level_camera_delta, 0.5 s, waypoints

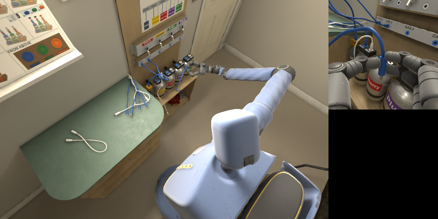R 257 1090 1015, -99 12 12, 9 -19 98, 7, tips 0 -16 158, 15 12 160, -15 14 160. Base. Camera 1950, 4 88 48, 100 -5 0

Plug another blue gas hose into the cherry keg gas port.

R422526542487502513493t500515490i500486492m500485492 B500500500
